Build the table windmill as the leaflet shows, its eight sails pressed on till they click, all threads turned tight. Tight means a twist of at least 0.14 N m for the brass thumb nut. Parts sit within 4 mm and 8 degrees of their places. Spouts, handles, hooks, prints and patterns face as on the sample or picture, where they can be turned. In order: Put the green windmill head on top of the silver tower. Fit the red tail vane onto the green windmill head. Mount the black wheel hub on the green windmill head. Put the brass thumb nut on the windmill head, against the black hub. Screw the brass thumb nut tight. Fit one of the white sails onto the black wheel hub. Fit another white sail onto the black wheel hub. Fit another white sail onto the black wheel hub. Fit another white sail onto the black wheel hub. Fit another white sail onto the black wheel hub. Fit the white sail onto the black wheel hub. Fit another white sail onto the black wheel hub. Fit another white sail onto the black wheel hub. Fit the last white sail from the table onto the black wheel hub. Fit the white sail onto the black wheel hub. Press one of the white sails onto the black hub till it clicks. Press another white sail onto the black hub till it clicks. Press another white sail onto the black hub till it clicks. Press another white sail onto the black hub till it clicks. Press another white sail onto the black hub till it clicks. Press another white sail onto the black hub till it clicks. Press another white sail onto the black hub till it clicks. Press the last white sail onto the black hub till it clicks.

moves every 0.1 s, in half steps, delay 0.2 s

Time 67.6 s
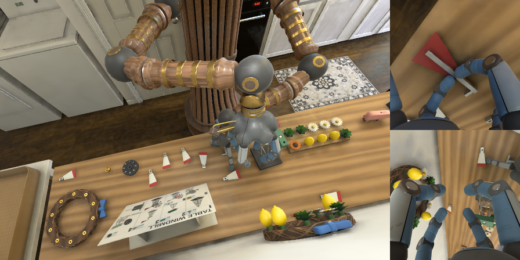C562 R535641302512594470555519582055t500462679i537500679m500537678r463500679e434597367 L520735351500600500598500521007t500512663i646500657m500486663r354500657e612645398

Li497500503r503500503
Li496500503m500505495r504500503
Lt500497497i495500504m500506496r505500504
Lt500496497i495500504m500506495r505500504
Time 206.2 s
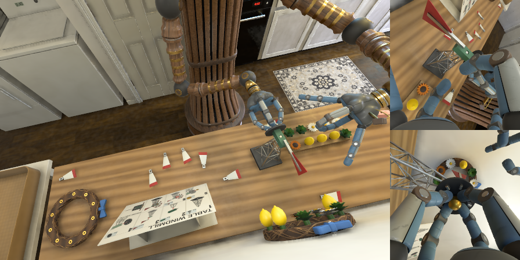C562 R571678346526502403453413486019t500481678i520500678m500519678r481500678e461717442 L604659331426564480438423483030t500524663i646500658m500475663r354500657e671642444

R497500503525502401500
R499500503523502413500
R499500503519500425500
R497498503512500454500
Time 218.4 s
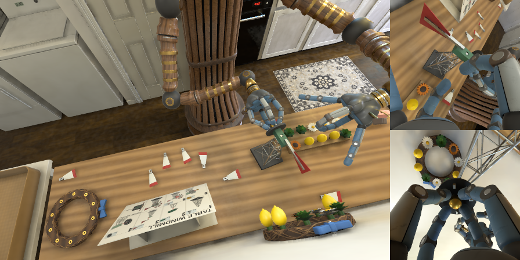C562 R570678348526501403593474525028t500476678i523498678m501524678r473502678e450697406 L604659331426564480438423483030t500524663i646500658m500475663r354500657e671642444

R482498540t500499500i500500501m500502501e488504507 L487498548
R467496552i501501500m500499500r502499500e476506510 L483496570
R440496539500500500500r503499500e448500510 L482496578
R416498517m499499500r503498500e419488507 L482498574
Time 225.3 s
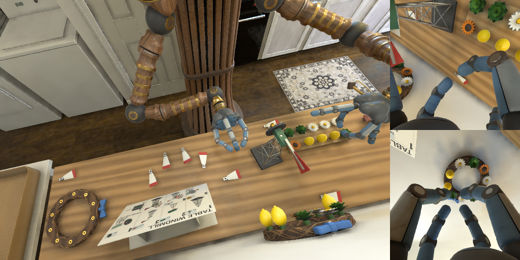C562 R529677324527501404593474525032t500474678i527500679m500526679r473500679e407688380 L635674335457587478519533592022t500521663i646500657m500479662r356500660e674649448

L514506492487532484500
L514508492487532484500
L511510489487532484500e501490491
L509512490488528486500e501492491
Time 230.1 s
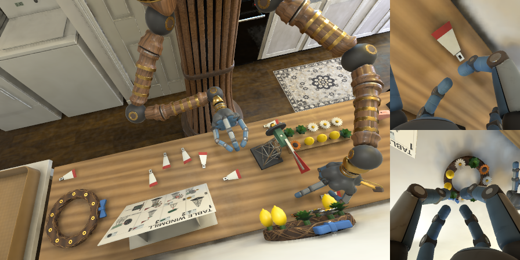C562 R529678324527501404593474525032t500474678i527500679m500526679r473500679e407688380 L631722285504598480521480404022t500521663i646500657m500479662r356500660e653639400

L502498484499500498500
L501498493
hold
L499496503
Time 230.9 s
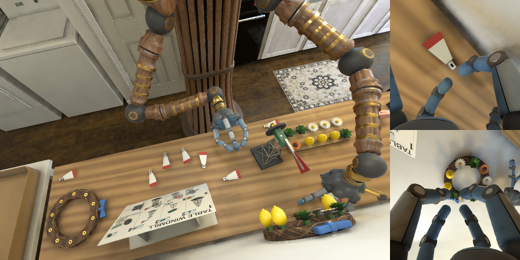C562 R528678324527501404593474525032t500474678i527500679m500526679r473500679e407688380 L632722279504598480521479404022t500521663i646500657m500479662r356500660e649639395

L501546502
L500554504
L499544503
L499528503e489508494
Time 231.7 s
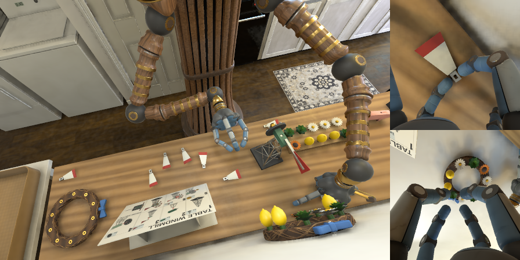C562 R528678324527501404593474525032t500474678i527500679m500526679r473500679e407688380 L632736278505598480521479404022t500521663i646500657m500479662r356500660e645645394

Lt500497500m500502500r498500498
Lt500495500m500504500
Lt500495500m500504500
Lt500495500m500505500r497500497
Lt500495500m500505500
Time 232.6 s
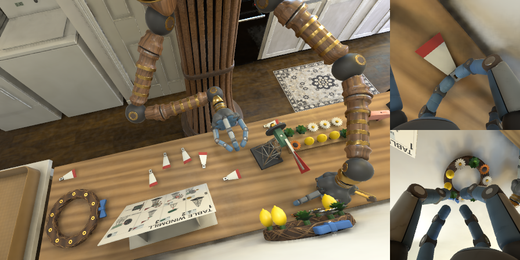C562 R528677324527501404593474525032t500474678i527500679m500526679r473500679e407688380 L633735279505598480521479404010t500514664i646500657m500484664r358500661e646645394

Li493500506r506500505
Lt500495497i492500506r508500506
Li492500506r508500506
Li492500506r506500504
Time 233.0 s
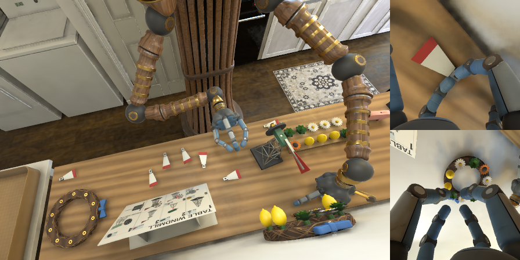C562 R528678324527501404593474525032t500474678i527500679m500526679r473500679e407688380 L633736279504598480521479404008t500513662i640500663m499485662r362500664e646645394

Li492500505r505500504
Lt500496497i492500505r505500503
Li502500498r498500498
Li502500498r498500498
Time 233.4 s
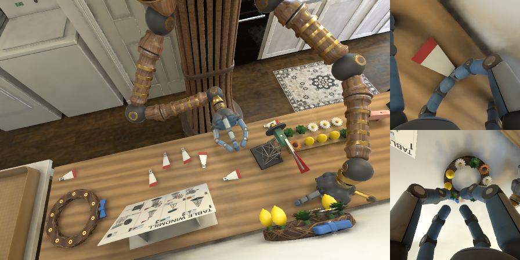C562 R528678324527501404593474525032t500474678i527500679m500526679r473500679e407688380 L633736279504598480521479404008t500513662i630500670m499485662r369500670e646645394

hold
Li502500498r498500498
hold
Lr498500498
Li502500498
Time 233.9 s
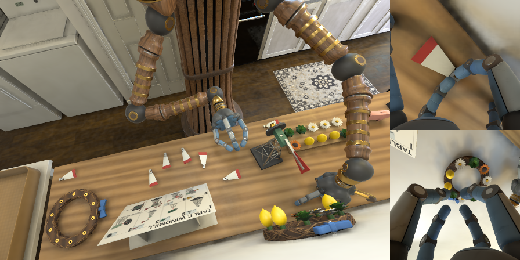C562 R528678324527501404593474525032t500474678i527500679m500526679r473500679e407688380 L633736279504598480521479404008t500513662i632500667m499485662r368500668e646645394

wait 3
L498488501
L498476501
L499458503
L499442507
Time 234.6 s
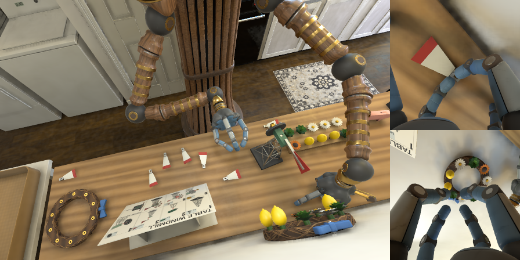C562 R528678324527501404593474525032t500474678i527500679m500526679r473500679e407688380 L632735279505598480521479404008t500513662i634500665m499485662r366500666e646645394

L493440526
L489446543e534480530
L492446538e529474523
L496442521
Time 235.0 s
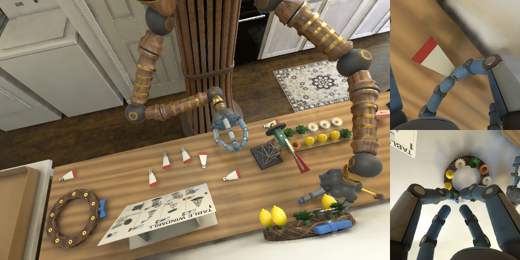C562 R528678324527501404593474525032t500474678i527500679m500526679r473500679e407688380 L632724281505598479521479405008t500513662i634500665m499485662r366500666e650641397

L497454508
L496472502
L498486501
hold
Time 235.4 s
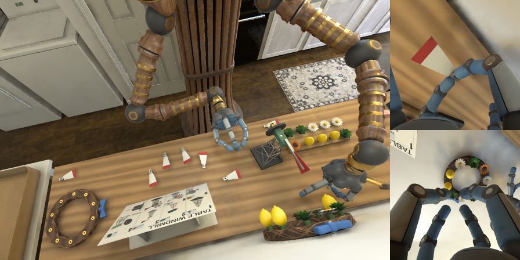C562 R528677324527501404593474525032t500474678i527500679m500526679r473500679e407688380 L631713286505598479521479405008t500513662i634500665m499485662r366500666e656636401

hold
hold
L507494506497500499500
L517488510495500498500
L533480517489498494500
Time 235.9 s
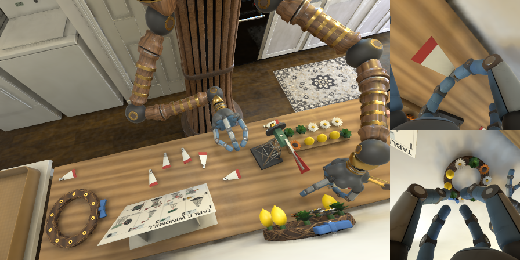C562 R529678324527501404593474525032t500474678i527500679m500526679r473500679e407688380 L631712286504598480521479404008t500513662i634500665m499485662r366500666e656635401

L546474522482498488500
L557468522474498485500
L562464520472498483500e542496567
L564460515469498482500e539492564
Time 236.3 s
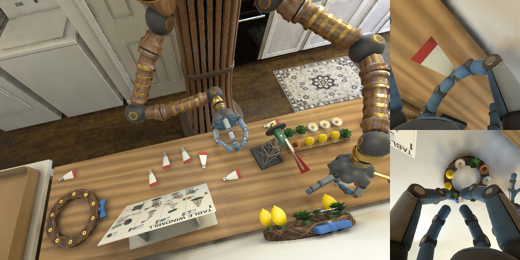C562 R528678324527501404593474526032t500474678i527500679m500526679r473500679e407688380 L638708289510595472521470407008t500513662i634500665m499485662r366500666e662635409

L563460511469498482500e531502561
L558468511474498483500e524508553
L552474511477498486500
L539482510485498491500
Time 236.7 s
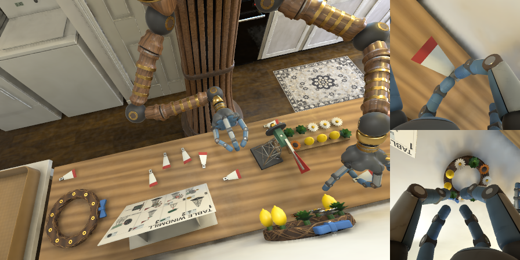C562 R529678324527501404593474526032t500474678i527500679m500526679r473500679e407688380 L653700291522585452517448416008t500513662i634500665m499485662r366500666e671634424

L525488509494498496500
hold
L501496502
hold
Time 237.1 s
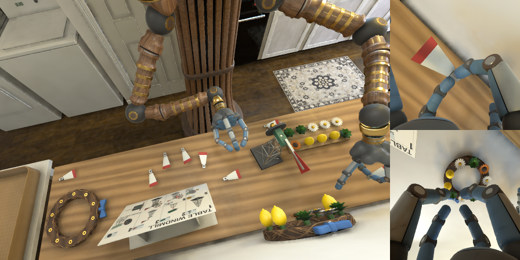C562 R529677324527501404593474525032t500474678i527500679m500526679r473500679e407688380 L663696293529577443514438423008t500513662i634500665m499485662r366500666e674635432

L499498503499500498500
hold
hold
hold
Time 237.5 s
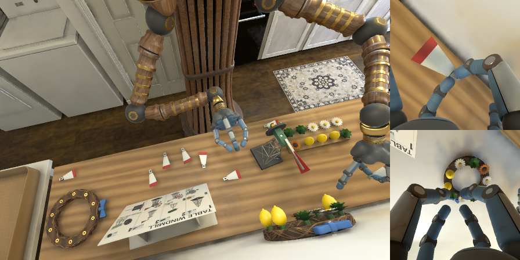C562 R529678324527501404593474525032t500474678i527500679m500526679r473500679e407688380 L663696293529577443513437423008t500513662i634500665m499485662r366500666e674635433

hold
L496496500
hold
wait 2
B497500500
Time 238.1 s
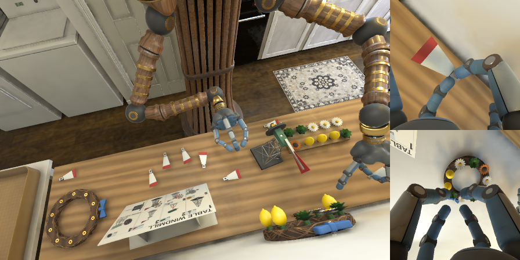C562 R529678324527501404593474525032t500474678i527500679m500526679r473500679e407688380 L663696292529576443513437423008t500513662i634500665m499485662r366500666e674635432

B487499500
L497496503 B473498499
B460498499
B450498499
B442497499
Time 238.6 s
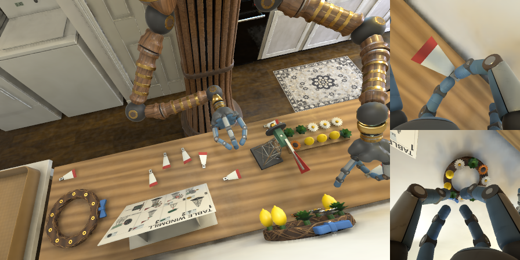C562 R527678328527502404593474525032t500474678i527500679m500526679r473500679e405688386 L661697297529577443513438423008t500513662i634500665m499485662r366500666e672635438

B439497499
B440497499
B445497498
B452497499
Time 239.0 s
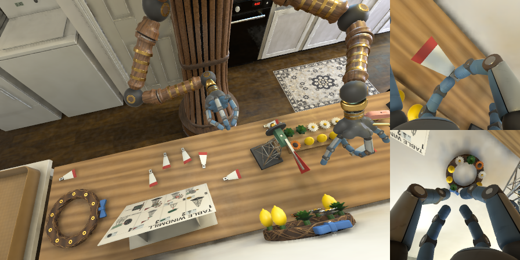C562 R520677353526501404593474525032t500474678i527500679m500526679r473500679e399688410 L654695321529576442513437423008t500513662i634500665m499485662r366500666e666635461

B463498499
B475499500
B488499500
hold
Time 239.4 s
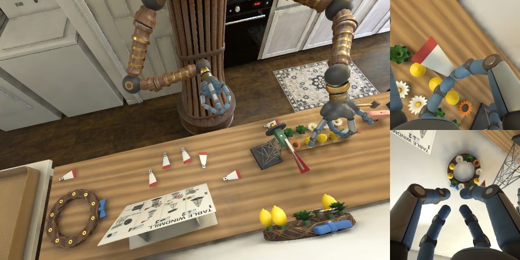C562 R514677374526501403593474525032t500474678i527500679m500526679r473500679e393688431 L648695341529576442513437423008t500513662i634500665m499485662r366500666e660635480

hold
hold
hold
hold
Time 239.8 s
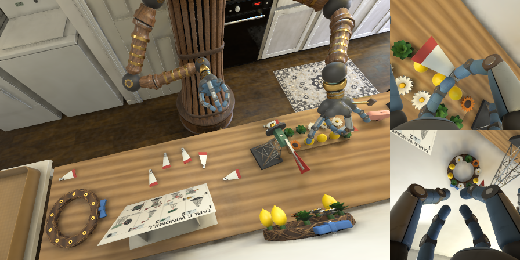C562 R513678376526502403593474525032t500474678i527500679m500526679r473500679e392688433 L647696343529577443513437423008t500513662i634500665m499485662r366500666e659635483

hold
hold
hold
hold
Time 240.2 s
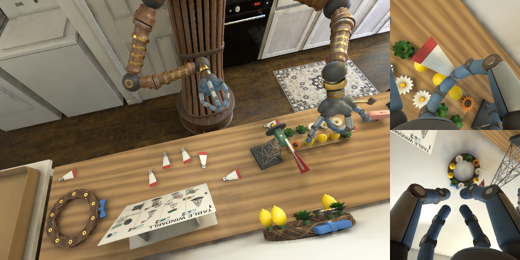C562 R513677377526501403593474525032t500474678i527500679m500526679r473500679e392688433 L647695344529576442513437423008t500513662i634500665m499485662r366500666e660635484

L493486503
L484474504
L473454509
L465436514
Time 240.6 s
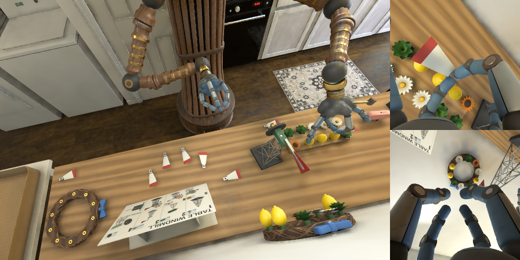C562 R513678376526501403593474525032t500474678i527500679m500526679r473500679e392688434 L647695344529576442513437423008t500513662i634500665m499485662r366500666e660634483

L462420528
L462416545
L471422566
L484434582
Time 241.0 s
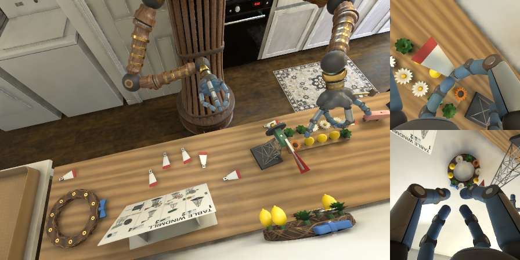C562 R513678376526501403593474525032t500474678i527500679m500526679r473500679e392688433 L640682347529576442513437423008t500513662i634500665m499485662r366500666e661628484

L497448594500498500500
L506464599498496501500
L504476595490488506500
L500484586482480509500
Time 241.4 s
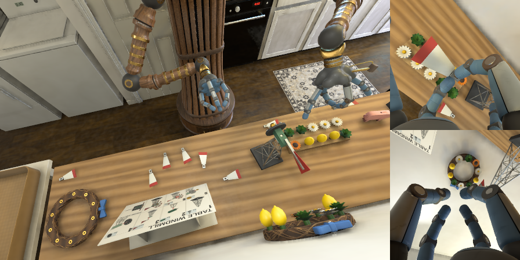C562 R513678376526501403593474525032t500474678i527500679m500526679r473500679e392688433 L637668364530576442513437424008t500513662i634500665m499485662r366500666e666622496

L487494570477476512500
L475500555475476512500
L459506538475476512500
L448510521475476512500
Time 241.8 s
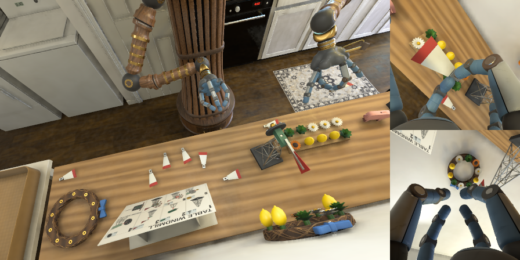C562 R513677377526501403593474525032t500474678i527500679m500526679r473500679e392688433 L637664382533570437526429435008t500513662i634500665m499485662r366500666e668629514

L442516506475478512500
L441516498473478513500
L443516493473480513500
L444516488471482514500
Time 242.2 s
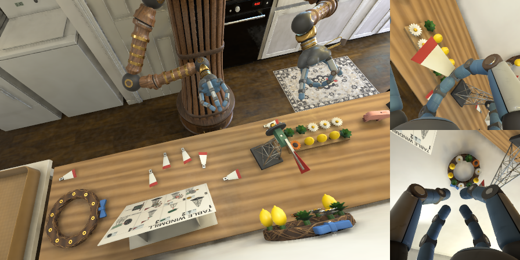C562 R513678376526501403593474525032t500474678i527500679m500526679r473500679e392688433 L627666387538561430543422456008t500513662i634500665m499485662r366500666e664645516

L446516485471482514500
L446516483472482516500
L446516479472484516500
L446518479471484514500
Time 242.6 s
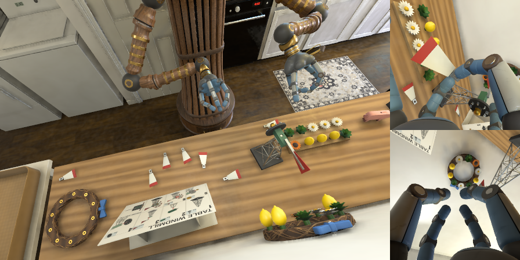C562 R513678376526501403593474525032t500474678i527500679m500526679r473500679e392688433 L616670384543549424557420480008t500513662i634500665m499485662r366500666e655662509

L448518478469486515500
L450516477468486517500
L450516477470488516500
L450518477470488516500
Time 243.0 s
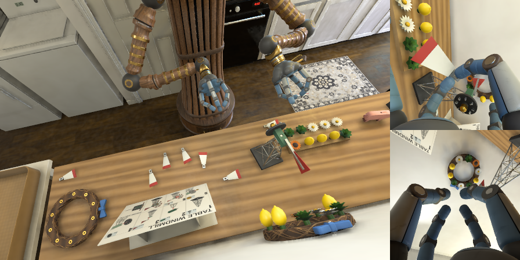C562 R513678376526501403593474525032t500474678i527500679m500526679r473500679e392688433 L605673379547538420568427505008t500513662i634500665m499485662r366500666e644678503

L449516475468490517500
L449516475468492517500
L452516476468492517500
L453518474468492517500
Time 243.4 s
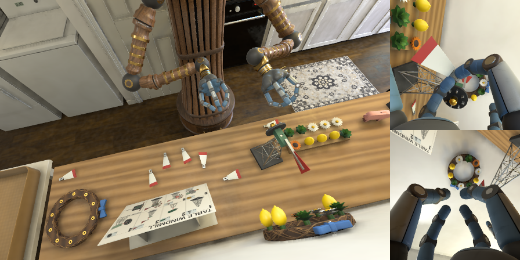C562 R513678376526501403593474525032t500474678i527500679m500526679r473500679e392688433 L594677373550526417576441527008t500513662i634500665m499485662r366500666e630692499

L454518471468494517500
L454518471468496517500
L452518468468496517500
L450518462468498517500
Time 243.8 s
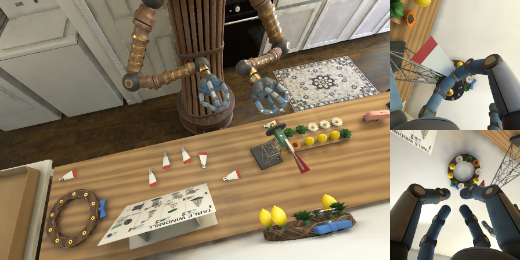C562 R513678376526501403593474525032t500474678i527500679m500526679r473500679e392688433 L584681367552513416580460544008t500513662i634500665m499485662r366500666e617702497

L453518452475500512500
L461516447484500509500
L478510457
L495504472
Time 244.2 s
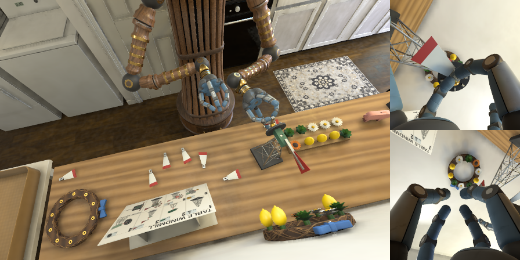C562 R513678376526501403593474525032t500474678i527500679m500526679r473500679e392688433 L574684357554501416583481552008t500513662i634500665m499485662r366500666e603707493

L504498488
L504496498498502501500
hold
L501498502
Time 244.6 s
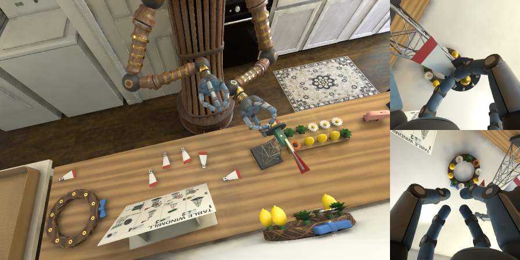C562 R513678376526501403593474525032t500474678i527500679m500526679r473500679e392688433 L571686350554499416583484553008t500513662i634500665m499485662r366500666e600707487

hold
hold
L503500503
hold
hold
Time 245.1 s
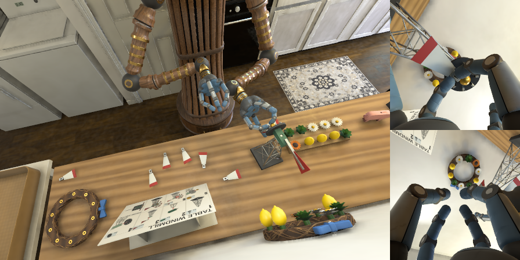C562 R513678376526501403593474525032t500474678i527500679m500526679r473500679e392688433 L571686350553499415584485553008t500513662i634500665m499485662r366500666e600707487

L502498504
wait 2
L502500495499500498500
L506500487497500499500
L508500484497502499500
